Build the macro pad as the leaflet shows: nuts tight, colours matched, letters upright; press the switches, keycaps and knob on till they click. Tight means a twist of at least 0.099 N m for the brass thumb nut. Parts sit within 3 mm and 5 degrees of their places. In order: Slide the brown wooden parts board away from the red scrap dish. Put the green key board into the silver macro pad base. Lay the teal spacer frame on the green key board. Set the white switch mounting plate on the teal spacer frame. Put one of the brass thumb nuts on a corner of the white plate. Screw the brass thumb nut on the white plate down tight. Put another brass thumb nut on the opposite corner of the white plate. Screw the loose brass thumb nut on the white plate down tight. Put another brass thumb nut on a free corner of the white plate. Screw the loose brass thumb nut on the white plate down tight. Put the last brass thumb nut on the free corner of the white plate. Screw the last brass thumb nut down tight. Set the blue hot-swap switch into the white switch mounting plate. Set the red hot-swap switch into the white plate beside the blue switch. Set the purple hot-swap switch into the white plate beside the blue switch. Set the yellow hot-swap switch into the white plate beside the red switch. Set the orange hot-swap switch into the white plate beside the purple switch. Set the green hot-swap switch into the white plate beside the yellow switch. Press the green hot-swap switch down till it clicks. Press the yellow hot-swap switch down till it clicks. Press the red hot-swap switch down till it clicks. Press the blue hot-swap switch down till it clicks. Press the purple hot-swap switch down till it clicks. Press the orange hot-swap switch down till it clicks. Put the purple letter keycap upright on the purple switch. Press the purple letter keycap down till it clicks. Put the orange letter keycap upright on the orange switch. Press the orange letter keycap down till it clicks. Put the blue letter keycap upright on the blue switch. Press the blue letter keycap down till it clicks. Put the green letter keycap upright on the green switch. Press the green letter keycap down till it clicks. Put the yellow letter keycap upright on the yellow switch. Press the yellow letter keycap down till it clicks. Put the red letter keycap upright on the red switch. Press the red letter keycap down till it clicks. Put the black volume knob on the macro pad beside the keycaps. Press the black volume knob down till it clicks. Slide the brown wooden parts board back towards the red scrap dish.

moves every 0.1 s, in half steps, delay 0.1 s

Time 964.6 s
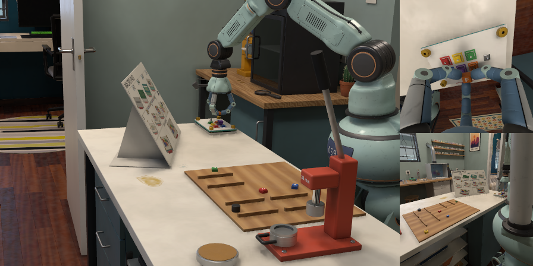C515 R522631811500600499544501590018t500483632i515508632m486507633e571515764

R500518504
hold
hold
hold
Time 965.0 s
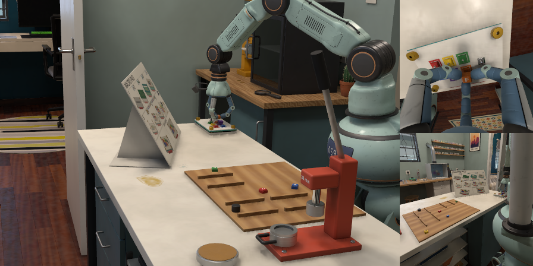C515 R522635813500600499544501590018t500483632i515508632m486507633e570518766

hold
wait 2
R500504500500490500500
R502510501500482500500m503499498
R500512500500486500500
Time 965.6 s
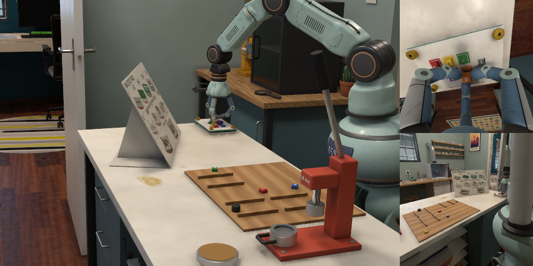C515 R522636813500600500540500592018t500483632i515508632m486507633e570518766

R500510500
R501506498
R501506498
R500504500
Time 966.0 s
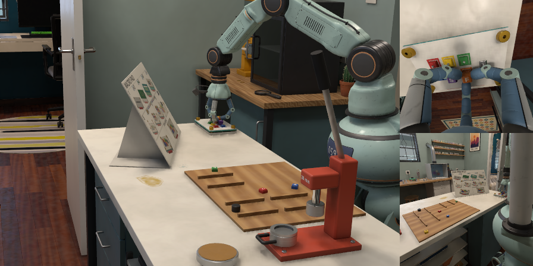C515 R522637813500600500536500593018t500483632i516508632m486508632e570519766

R500504500t500501499m502499499
Rt500501500i499499499m501499499
Rt500499501i501501500m499500500
Rt500497501i502501500m498501500
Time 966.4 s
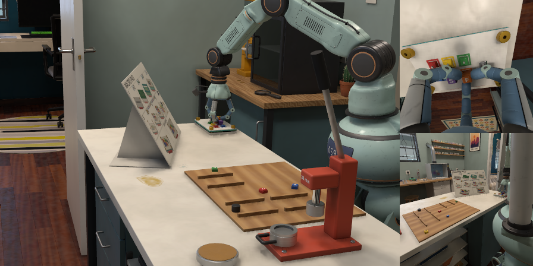C515 R522638813500600499536501593018t500483631i516508632m486508632e570520766

Ri502501500m498501500
hold
hold
Rt500498501
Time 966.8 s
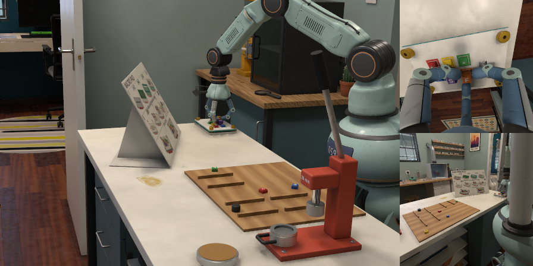C515 R522638813500600499536501593022t500481631i518510632m484509633e570520766

Rt500497501
R501494498
R501488498t500497502
R500484500
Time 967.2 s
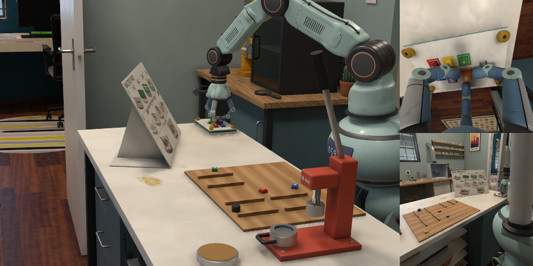C515 R522637813500600499536501593024t500479632i518510632m484509633e570519766

R498484503t500501500m498501500
Rt500501500
hold
hold
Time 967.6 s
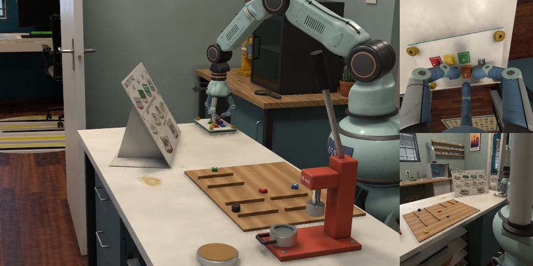C515 R522635813500600500536500593025t500479633i518510632m482510633e570518766

hold
Ri500501500
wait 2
Rt500505500i496498500m504498500
hold
Rt500505500m505498500
Rt500504500i496498500m505498500
Rt500504500i496498500m504497500
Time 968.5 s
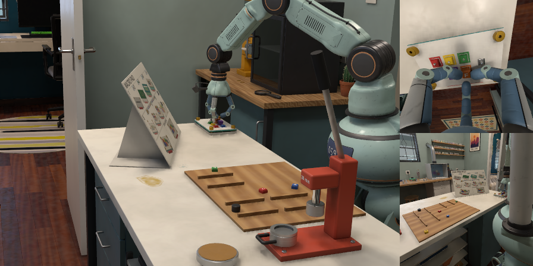C515 R522635814500600500536500593017t500484633i515509632m486508633e570518766

Rt500504500i496498500m504497500
Rt500501500i498499500m501499500
Rt500503498i495497497m506497496
Rt500502500i498498500m501499500
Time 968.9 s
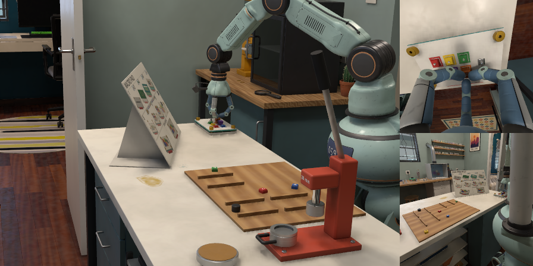C515 R522635814500600500536500593008t500488633i511507632m490506633e570518766

Rt500504498i495497497m505497497
Rt500507496i492495494m509495494
Rt500499501i501500501m499501501
R502502501
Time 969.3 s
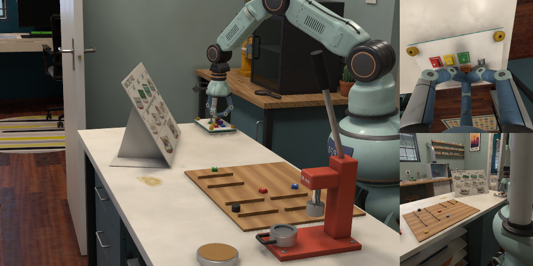C515 R522635814500600500536500593000t500492631i507504631m493503631e570518766

R500508500i501501502
R500510500500496500500
R500504500500488500500
R500502500500488500500
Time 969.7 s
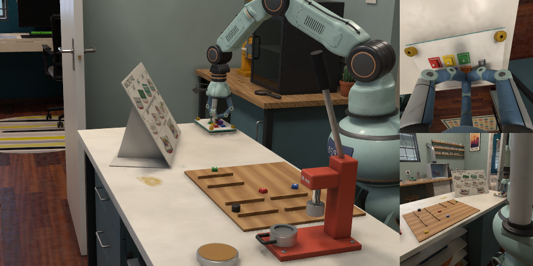C515 R522636814500600500535500594003t500490632i508505632m492505632e570519766

hold
R500504500
R500506500i501501501
R500510500
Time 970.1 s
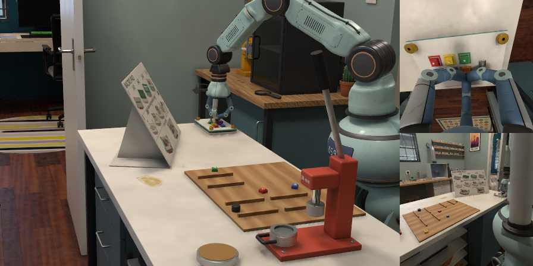C515 R522636814500600500530500595003t500490632i508505632m492505632e570519766

R500518500
R500520500
Rt500500502m499500502
Rt500500501i499499500m501499500
Rt500502499i496498498m504498498
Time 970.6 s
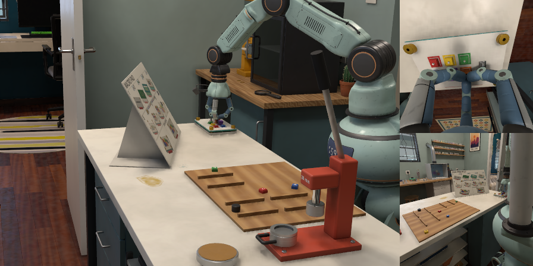C515 R522636814499600500530500595003t500490631i508505631m492505631e570519766

Rt500504498i494496496m507496496
R501504498t500504498i493496496
R501482498m506497497
R505470489t500502499i496497497m504498497
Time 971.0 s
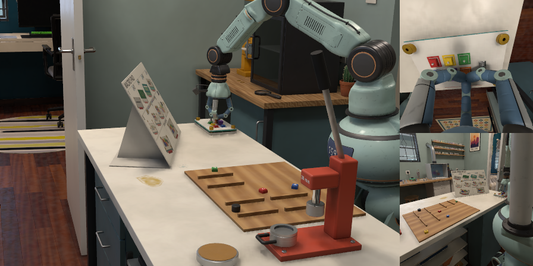C515 R522636814500600500530500595001t500491631i507504631m493504631e570519766

R510472470t500496500i503502499m498502499
R516486446500498500500t500488502i510506501m491506501
R519492422t500486503i513507502m488508502
R527496403500498500500t500490501
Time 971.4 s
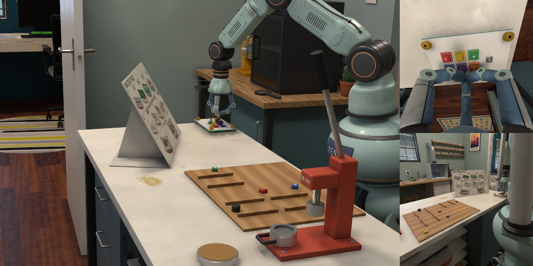C515 R524631807500600500529500596007t500487631i509505630m491505630e572512762

R531498389500496500500t500496500
R533498386
R533498386499496497500
R533500386499494497500
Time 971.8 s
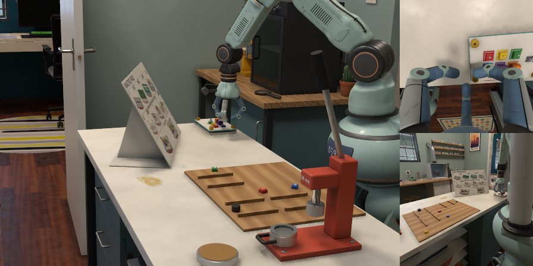C515 R530631784499600500527500596029t500477633i519511633m481511632e574501749

R534500381498494499500
R534498381
R533498386498496499500
R533498386498494499500
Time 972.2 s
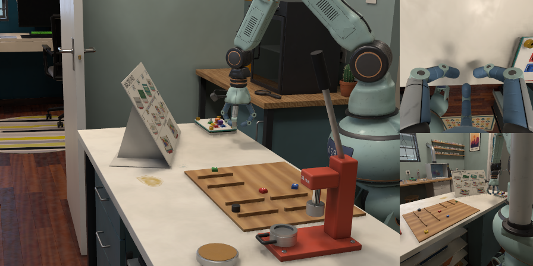C515 R537631759500600501524499597029t500477633i520511633m480511633e576493735

R533498386498494499500
R533498383498494499500
R533500383498494499500
R533500383497494501500
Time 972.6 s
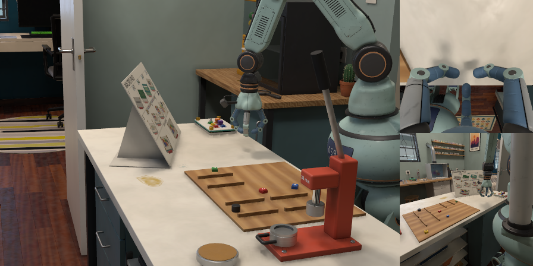C515 R544630734500600501520499598029t500477633i520511633m480511633e579488722

R533498383497496501500
R533498383500496500500
R530498384500494500500
R531498385498494499500
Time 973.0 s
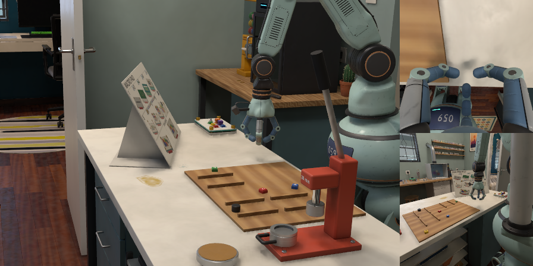C515 R552630708500600501516499599029t500477633i520511633m480511633e583486708

R531498385498496499500
R531500385498496499500
R531500382498496499500
R530500384497496501500
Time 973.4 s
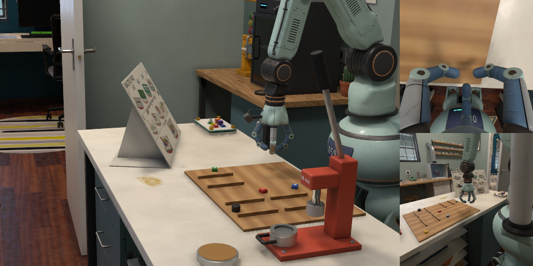C515 R559630683500600501512499599029t500477633i520511633m480511633e587485695

R531500382497496501500
R530500391498496499500
R528502397
R522510414498498499500
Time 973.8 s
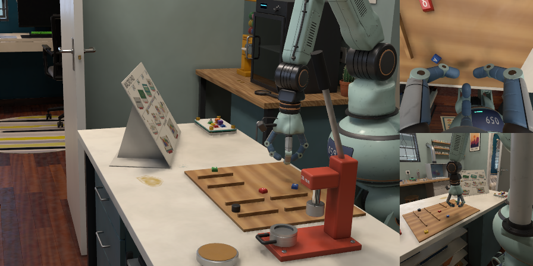C515 R566629658499600501509499600029t500477633i520511633m480511633e591487683

R515522436
R510532459
R504532479
R500524493
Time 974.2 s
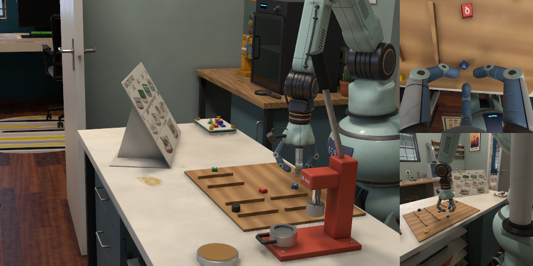C515 R570634643500600501508499600029t500477633i520511633m480511633e591492673

hold
R499502502
hold
hold
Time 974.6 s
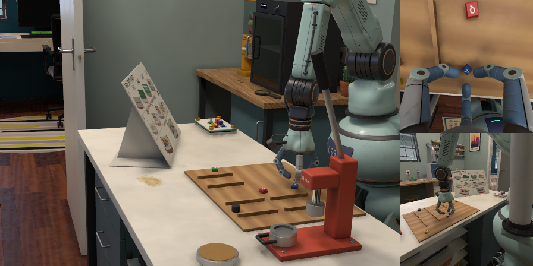C515 R570637642500600500508500600029t500477633i520511633m480511633e590494671

hold
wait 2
R500512500500496500500
R499524502
R499526502
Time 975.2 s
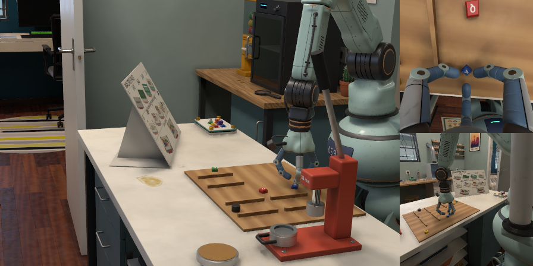C515 R570638643500600500507500600029t500477633i520511633m480511633e590495671

R498522499
R500516500
R500510500
hold
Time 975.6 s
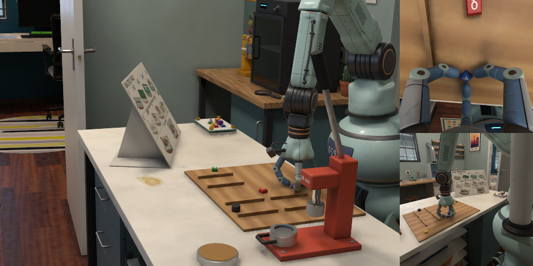C515 R570643643500600500506500600029t500477633i520511633m480511633e587498669

R500502500
Rt500506500i495498500m504498500
hold
Rt500505500m504498500
Rt500504500i496497500m504497500
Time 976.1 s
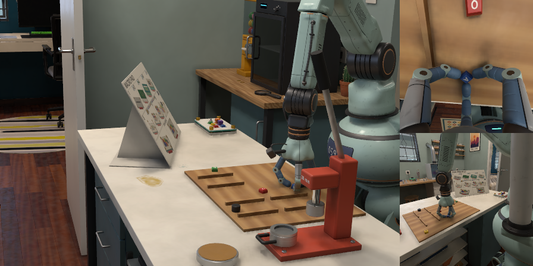C515 R570643643500600500506500600022t500482633i517510633m483510633e587499668

Ri498499500m500499500
Rt500500499i497499498m502499498
Rt500500498i496498497m504498497
hold
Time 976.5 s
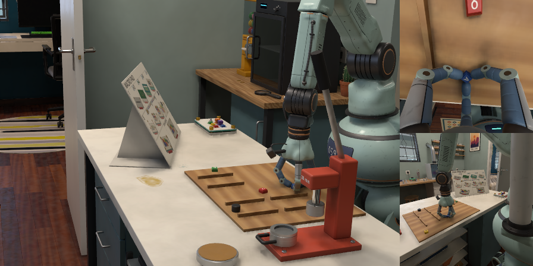C515 R570643643500600500506500600019t500484633i515509633m484509633e587499668

Ri498498498
hold
Ri497499498
hold
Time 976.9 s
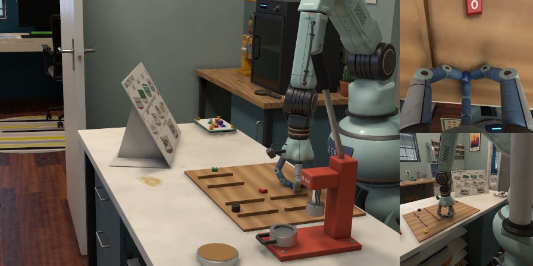C515 R570643643500600500506500600018t500483632i515508632m485508632e587499668

R500494500
R500486500
R500468504500498500500
R497454512500494500500
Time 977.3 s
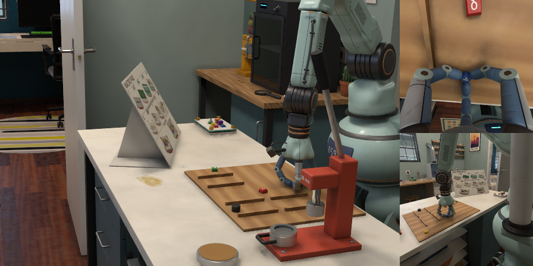C515 R570642643500600500506500600018t500483632i515508632m485508632e587498669

R490452541500486500500
R480458572500478500500m503499498
R473476597501472498500
R468490613501464498500
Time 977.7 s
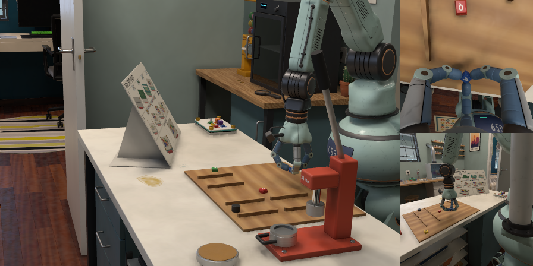C515 R568632651499600500496500600018t500483632i515508632m485508632e591490679

R467498617500460500500m502499499
R466500619500456500500
R467500617500452500500
R467498617503450499500
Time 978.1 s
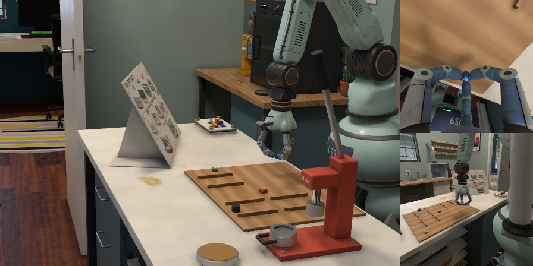C515 R560631677500600499468501595018t500483632i515508632m485508632e587486692

R467498617502448501500
R467500621502444501500
R467500621502442501500
R465500620503442499500
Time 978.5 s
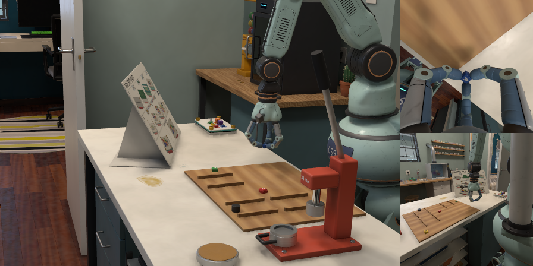C515 R553630702500600499434501575018t500483632i515508632m484508632e583486706

R465500620503442499500
R466500619502442501500
R465500620502442501500
R466500619503444499500
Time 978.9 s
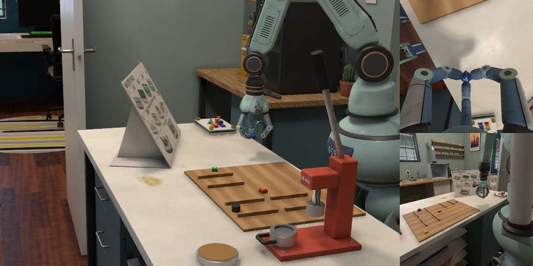C515 R546630728500600499408500540018t500483632i515508632m484508632e580487720

R464498622503444499500
R465500620502446501500
R466500619500448500500
R464500622502450501500
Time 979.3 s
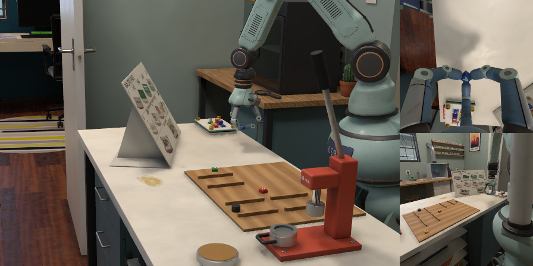C515 R539630754500600499400500500018t500483632i515508632m484508632e577492733

R464500622502452501500m503498499
R466500616503458499500
R467500610503464499500
R472502596502470501500
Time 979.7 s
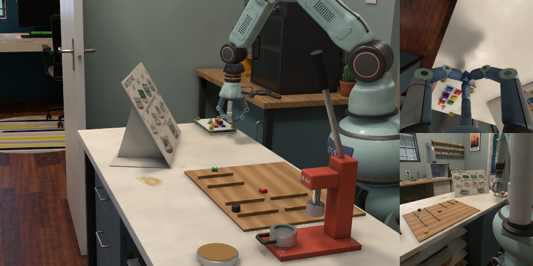C515 R532629780500600499406500466018t500483632i515508632m484508632e575499747

R478510579502478501500m503499498
R483518560502484501500i498499499
R488524537502490501500
R495526516
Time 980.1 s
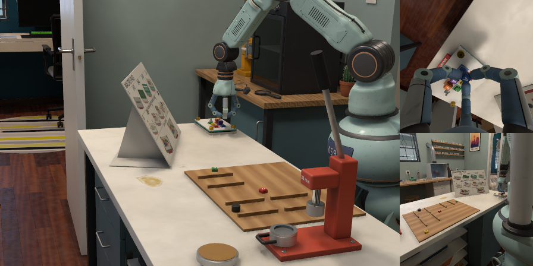C515 R527631798500600500414500449018t500483632i515508632m484508632e572507757

R500518504502498501500
hold
hold
hold
